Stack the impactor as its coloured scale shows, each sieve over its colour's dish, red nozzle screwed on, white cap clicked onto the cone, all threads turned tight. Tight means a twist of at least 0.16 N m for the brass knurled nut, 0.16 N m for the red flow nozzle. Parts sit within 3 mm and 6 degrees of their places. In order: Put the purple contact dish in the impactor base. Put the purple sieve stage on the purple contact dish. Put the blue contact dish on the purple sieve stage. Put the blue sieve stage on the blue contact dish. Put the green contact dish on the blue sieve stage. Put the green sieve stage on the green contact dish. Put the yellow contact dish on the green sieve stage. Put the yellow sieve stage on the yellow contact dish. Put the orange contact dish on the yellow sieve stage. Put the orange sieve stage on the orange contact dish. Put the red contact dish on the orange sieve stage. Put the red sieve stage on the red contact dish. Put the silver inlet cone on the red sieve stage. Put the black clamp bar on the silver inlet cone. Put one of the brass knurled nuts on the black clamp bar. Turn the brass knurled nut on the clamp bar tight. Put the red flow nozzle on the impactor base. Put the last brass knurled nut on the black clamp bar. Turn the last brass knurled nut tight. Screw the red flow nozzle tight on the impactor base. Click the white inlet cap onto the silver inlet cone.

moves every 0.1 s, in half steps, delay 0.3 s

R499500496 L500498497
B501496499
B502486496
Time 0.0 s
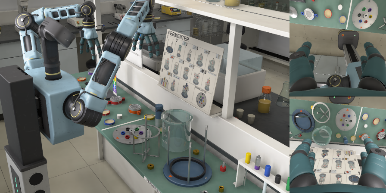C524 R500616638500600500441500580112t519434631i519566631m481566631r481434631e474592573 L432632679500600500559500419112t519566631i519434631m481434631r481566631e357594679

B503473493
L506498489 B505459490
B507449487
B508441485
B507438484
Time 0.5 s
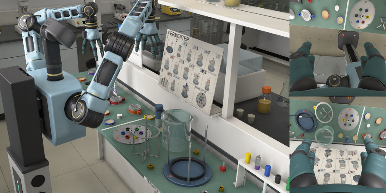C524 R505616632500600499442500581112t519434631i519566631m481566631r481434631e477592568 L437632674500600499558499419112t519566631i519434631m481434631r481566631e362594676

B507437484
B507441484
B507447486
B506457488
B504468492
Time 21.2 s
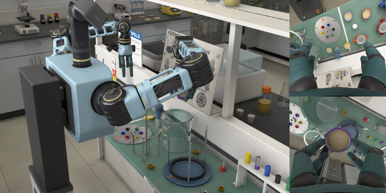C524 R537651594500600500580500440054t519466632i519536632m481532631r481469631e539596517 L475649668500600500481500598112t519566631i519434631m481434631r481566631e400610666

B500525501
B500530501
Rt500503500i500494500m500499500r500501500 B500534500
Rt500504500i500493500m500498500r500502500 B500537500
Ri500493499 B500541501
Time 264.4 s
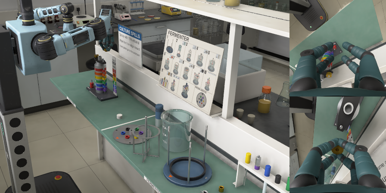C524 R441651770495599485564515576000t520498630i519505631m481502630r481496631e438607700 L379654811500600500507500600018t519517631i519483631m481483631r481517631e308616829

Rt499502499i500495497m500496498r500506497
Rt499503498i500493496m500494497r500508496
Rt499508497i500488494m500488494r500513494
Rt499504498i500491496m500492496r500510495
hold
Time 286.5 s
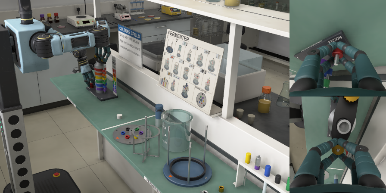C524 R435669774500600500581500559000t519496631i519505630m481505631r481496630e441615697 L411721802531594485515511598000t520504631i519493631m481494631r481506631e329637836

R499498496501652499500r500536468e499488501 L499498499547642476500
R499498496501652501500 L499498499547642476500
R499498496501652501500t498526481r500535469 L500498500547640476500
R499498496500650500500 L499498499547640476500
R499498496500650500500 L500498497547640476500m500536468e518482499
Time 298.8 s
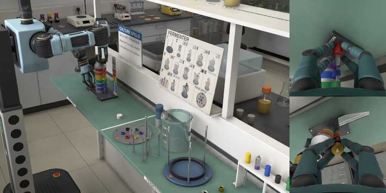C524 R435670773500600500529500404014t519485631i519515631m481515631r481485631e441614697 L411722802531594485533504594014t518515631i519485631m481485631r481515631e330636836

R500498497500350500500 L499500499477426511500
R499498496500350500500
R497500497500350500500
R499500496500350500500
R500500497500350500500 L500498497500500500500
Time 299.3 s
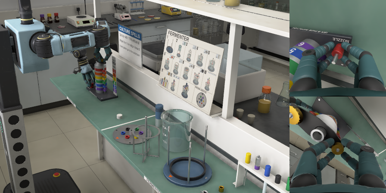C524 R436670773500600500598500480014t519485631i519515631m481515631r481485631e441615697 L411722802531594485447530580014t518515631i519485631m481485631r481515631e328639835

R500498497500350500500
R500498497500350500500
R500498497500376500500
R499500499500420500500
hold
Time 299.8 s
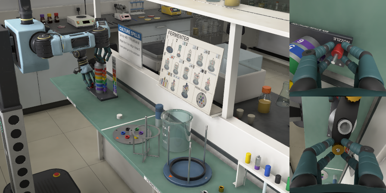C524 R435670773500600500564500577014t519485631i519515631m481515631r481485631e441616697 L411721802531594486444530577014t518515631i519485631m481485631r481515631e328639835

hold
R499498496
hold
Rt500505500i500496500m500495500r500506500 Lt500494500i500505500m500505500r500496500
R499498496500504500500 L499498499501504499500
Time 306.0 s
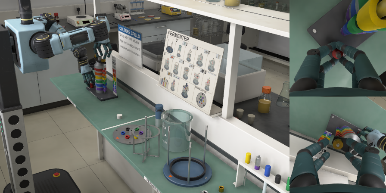C524 R436663773500600500413500550036t518473631i519526631m481526631r481473631e440608697 L411722802530594485486489402000t520501629i519493631m481499629r481507631e337625836

R500476497500404500500
R499478496499406499500
R499478496499404499500
R497478494500404500500
R499478493500404500500
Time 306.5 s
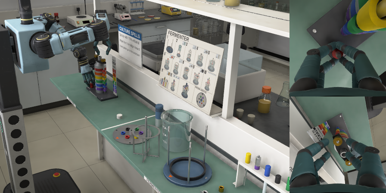C524 R436658773499600500401499484036t518474631i519526631m481526631r481474631e440607697 L411722802530594485486489402000t520501629i519493631m481499629r481507631e337625836

R499480493500404500500
R500486489500404500500
R501494484500404500500
R501504482500404500500
R500510483500404500500
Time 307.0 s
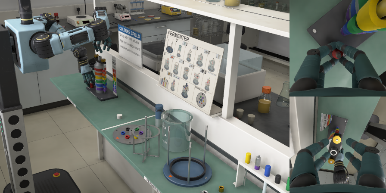C524 R436653773500600500434500425036t518474631i519526631m481526631r481474631e440606697 L411722802530594485486489402000t520501629i519493631m481499629r481507631e337625836

R500516486500404500500
R500518489500404500500
R500520492500406500500
R499520493500404500500
R499520496500404500500
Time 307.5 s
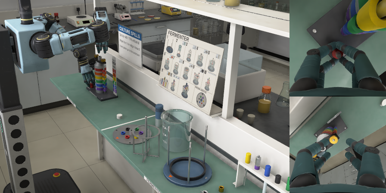C524 R436654770500600500497500400036t518474631i519526631m481526631r481474631e441608694 L411722802530594485486489402000t520501629i519493631m481499629r481507631e337625836

R499522496500404500500
R499524496500404500500
R499524496500404500500
R499524496500404500500
R499526496500404500500
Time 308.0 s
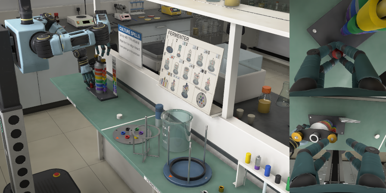C524 R436658769500600499561500421036t518474631i519526631m481526631r481474631e442611693 L411722802530594485486489402000t520501629i519493631m481499629r481507631e337625836

R500528497500404500500
R500530497500408500500
R499532499501424501500
R497530497501446501500
R497522497500470500500
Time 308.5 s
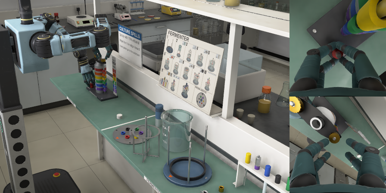C524 R436664769500600500598500478036t518474631i519526631m481526631r481474631e443615693 L411722802530594485486489402000t520501629i519493631m481499629r481507631e337625836

R497512497500486500500
hold
hold
hold
hold
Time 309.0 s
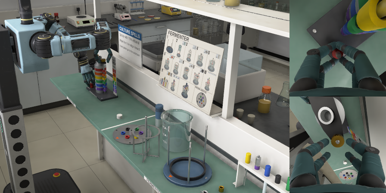C524 R436670769500600500599500516036t518474631i519526631m481526631r481474631e443617692 L411722802530594485486489402000t520501629i519493631m481499629r481507631e337625836

hold
R499498499
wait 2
R499498499501504499500t500512500i500488500m500488500r500512500
R497498497501508499500t500508498i500489497m500489497r500511497
R496498499500512500500t500504500i500496500m500496500r500504500e499492501
R496500499500514500500m500496500r500504500
R496498499500514500500
R497498497500514500500
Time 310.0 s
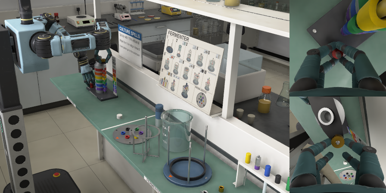C524 R436670769500600500599500514025t518480631i519520631m481517630r481482630e443618692 L411722802530594485486489402000t520501629i519493631m481499629r481507631e337625836

R497498497500512500500t500509497i500487495m500490496r500510496
R496498496500512500500t500520491i500471486m500476487r500525487
R494498497500514500500t500528485i500459475m500465476r500535476
R494498497500518500500t500528486i500460475m500472480r500528480
R494498497500524500500t500527486i500459474
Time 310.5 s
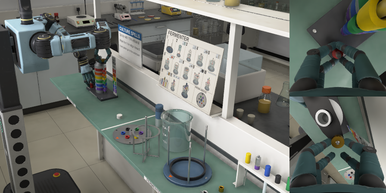C524 R436670769500600500600500504022t518481631i519519631m481511629r481489629e443616693 L411722802530594485486489402000t520501629i519493631m481499629r481507631e337625836

R494498497501530499500r500526481
R493498499501534499500
R493496499500536500500
R493496499501538501500
R493498499501536501500
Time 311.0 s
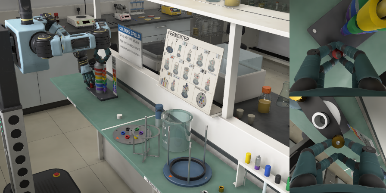C524 R435670769500600500599500488019t518483630i519518630m481505626r481495626e443616693 L411722802530594485486489402000t520501629i519493631m481499629r481507631e337625836

R493498499500530500500
R496498499500522500500
R496498499500516500500
R496498499500514500500
R496498499500514500500
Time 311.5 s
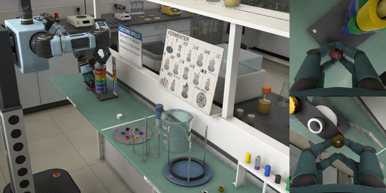C524 R434670769500600500594500465019t518483630i519518631m481505626r481495626e443616693 L411722802530594485486489402000t520501629i519493631m481499629r481507631e337625836

R496498499500514500500
R496498499501514499500
R496498499501514499500
R496498499500514500500
R496498499500514500500
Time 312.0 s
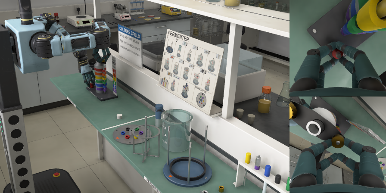C524 R433670769500600499590500457019t517483630i519518631m481505626r481495626e443616693 L411722802530594485486489402000t520501629i519493631m481499629r481507631e337625836

R496498499501514501500
R496498499501516501500
R496498499500522500500
R494498500500528500500
R499498499500498500500 L499498499500500500500
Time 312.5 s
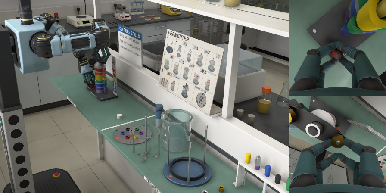C524 R433670770500600500586500449019t517483630i519518631m481505626r481495626e443616694 L411722802530594485486489402000t520501629i519493631m481499629r481507631e337625836

Ri499459474
Rt502526487i499459474
Ri498459474
Ri498459474
R497498497500500500500t501520491i499467482m500479487r500521487 Lt498475482i500541465r500461468
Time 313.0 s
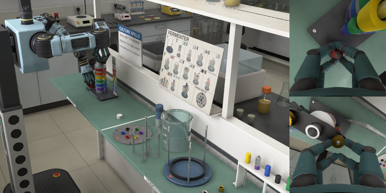C524 R433670770500600500585500447019t517483630i519518631m481505626r481495626e442616694 L411722802529594485486488402000t520501629i519493631m481499629r481507631e337625836

R500498497500496500500t500507498i499488496m500493497r500507497 L499498499499496499500t499483488i500533476m500525480r500469478
R500498497500492500500t500499500i500501500m500501500r500499500 L499500499497492500500t499499497i500512492m500505495r500489493
R500500497500490500500t500497500i500503500m500503500r500497500 L499500499497488500500t499512501i500494499m500489502r500505500
R500500497500488500500t500495500i500505500m500505500r500496500 L497500497496482501500t499512502i500492500m500487503r500507501
R500500497500488500500t501492500i500507499m500513502r500487502 L497498500484448507500t499510502r500506501
R501496496500488500500t501494501i500506500m500515504r500485504 L499500499470408513500i500494501m500489503
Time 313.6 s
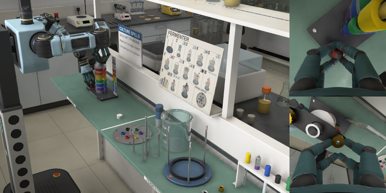C524 R433670770500600500586500449022t517482630i519520631m481506627r481494627e443616694 L411722802529594485488488402000t520503629i519493631m481498628r481508631e337626836

R501484493i500502500m500513503r500486503 L499498499459378518500i500498500m500495501e487518501
R503470486m500509502r500491502 L497500497456364521500m500498500
R513456462m500505501r500495501 L499498496455360523500
R527452431m500503501r500497501 L499498496455360523500m500501500e492516500
R541462397500502500500 L500498497455360523500
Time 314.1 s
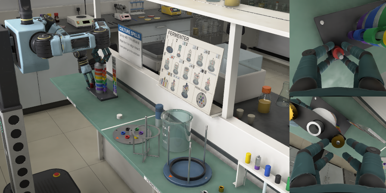C524 R433669769500600499590500457037t518474631i519527631m481520630r481480630e443616693 L411722802530594484531475408014t519515631i519485631m481485631r481514631e335628836

R551478370 L500498497455360523500
R555504357500504500500 L500498497455358523500
R555526354 L497498497455358523500e490516499
R552556363499504501500 L497500497455360523500
R549580374499504501500 L499500499455360523500
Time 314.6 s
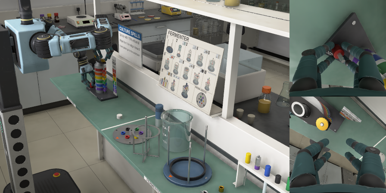C524 R439661755500600500590500456037t519473631i519526631m481525631r481475631e446613679 L411722802531594484594467488014t519515631i519485631m481485631r481515631e333631836

R544600385499504501500 L500500500455360523500
R541610394499504499500 L500498500455360523500e490516499
R538616400499504499500 L499498499453358521500
R537618401499504499500 L497498497455358523500
R537620401500504500500 L499500499455360523500e494516497
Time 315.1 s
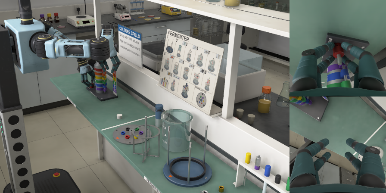C524 R451673728500600501589501454037t519474631i519526631m481526631r481474631e445619651 L411722802531594485559493580014t519515631i519485631m481485631r481515631e330635836

R535620402 L499500499456368521500
R532612411 L499500499469404514500
R527602425499502499500e482518473
R518582448e490512487 L497500500494480503500
R510560467
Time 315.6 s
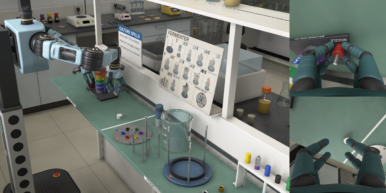C524 R459698708499600501587501452037t519474631i519526631m481526631r481474631e439627635 L411722801531594486464526589014t519515631i519485631m481485631r481515631e328639835

R504534484
hold
hold
hold
hold
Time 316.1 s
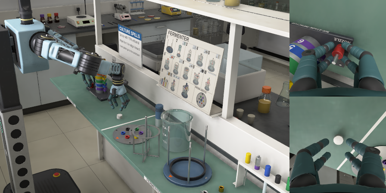C524 R463714697500600500587500451037t519474631i519526631m481526631r481474631e436630632 L411722801531594486443530576014t519515631i519485631m481485631r481515631e328639835

hold
hold
R497498503 L497500503
hold
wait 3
L499498499501504499500t500495500i500505500m500505500r500494500
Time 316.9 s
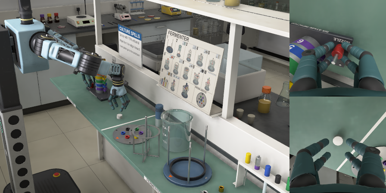C524 R463715697500600500587500451037t519474631i519526631m481526631r481474631e436630632 L411722802531594486443530576014t519515631i519485631m481485631r481515631e328639835

L499498499501508499500
L499498499504512499500t500495500i500505500m500506500r500494500
L497498500506518497500t500495500i500505500m500506500r500494500
L497500500517552491500t500495500i500505500m500501500r500494500
L497500500530592484500t500495500i500505500r500499499
L497500500540622480500t500495498i500508497m500511496r500490496e511484503
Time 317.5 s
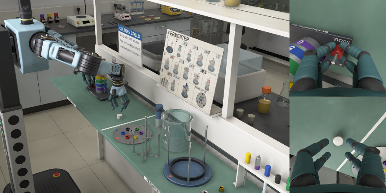C524 R463715697500600500587500451037t519474631i519526631m481526631r481474631e436630632 L411722802531594486446530579005t519511631i519489631m481489631r481510631e328639835

L497498497545636477500t500484491i500524485m500528484r500474484
L499498499545640477500t500475483i500537471m500540470r500462470
L496498499545642477500t499474481i500539467m500541465r500460465e514480503
L496498501547640476500t499476483i500537468m500539466r500460465
L497498503547640476500
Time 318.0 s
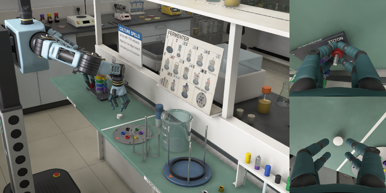C524 R463715697500600500587500451037t519474631i519526631m481526631r481474631e436630632 L411722802532594485505514599000t519505630i519494631m481494631r481505631e329637836

L499498501547640476500
L499498501547642476500i500539467e517480500
L499498501547642476500i500540466
L499498501547642476500
L497498500545640477500
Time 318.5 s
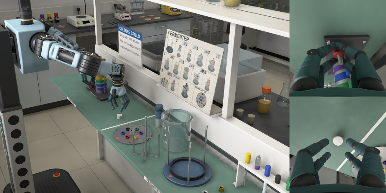C524 R463715697500600500587500451037t519474631i519526631m481526631r481474631e436630632 L410722802531594484586480547000t520501628i519493631m481496630r481505631e331634836

L497500500545640477500
L499498499545640477500e518480499
L499498499545642477500
L499498499545642477500t498478484
L497498497544634479500
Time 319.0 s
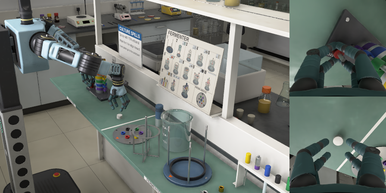C524 R463715697500600500587500451037t519474631i519526631m481526631r481474631e436630632 L411722802530594484577466447000t520501628i519493631m481496630r481505631e333630836

L496500499532596484500t498481486
L496500499518554490500t498481487m500538467
hold
hold
hold
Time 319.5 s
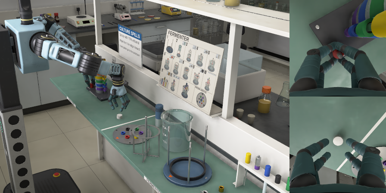C524 R463715697500600500587500451037t519474631i519526631m481526631r481474631e436630632 L411722802529594485495486401000t520499626i519493631m481496630r481505631e336627836

hold
L497498500500500500500
hold
hold
hold
hold
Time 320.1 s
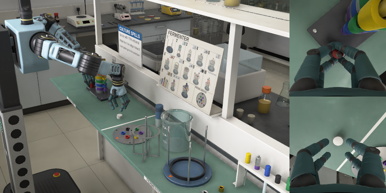C524 R463715697500600500587500451037t519474631i519526631m481526631r481474631e436630632 L411722802529594485485489402000t520499626i519492632m481496630r481505631e337626836

hold
Lm500537467
Lt498482486i500540464r500461465
Lt499483487i500539466m500535468r500463466
L496500499499494499500t499492493i500528478m500524480r500473479
L497500497497490500500t499508501i500506494m500502495r500496494
L497500497497488500500t499519504i500490500m500486501r500513500
L496500499493478501500t499519505i500488502m500485502r500515502
L496502499482442507500t499516505m500488503r500513503
L497500500469402514500t499508502i500497501m500496501r500504501
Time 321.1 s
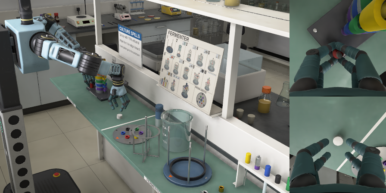C524 R463715697500600500587500451037t519474631i519526631m481526631r481474631e436630632 L411722802529594485488488401000t520501625i519492631m481495629r481505629e336626836

L499500501459374521500t499495498i500511495m500511496r500489496e492518500
L500498500455364523500t499499500i500501499m500501500r500499500
L500498500453360521500i500499500
L499500499455360523500t500501502r500504502e489516500
L497500500455358523500t500499501i500498501m500498501
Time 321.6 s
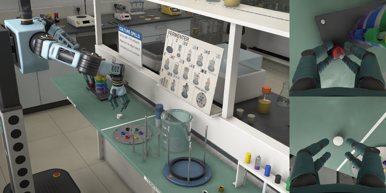C524 R463715697500600500587500451037t519474631i519526631m481526631r481474631e436630632 L410722802530594485534475409019t519519630i519484631m481484630r481516630e335629836

L497500500455358523500i500501500
L497500500455358523500t500490496i500518493m500516493r500483493e490518499
L499498499455358523500t500500499i500501500m500501500r500499500
L499498499453360521500t500493497i500511495m500511496r500488495
L497498500453360521500t500503502i500492503m500494503r500506502e490514499
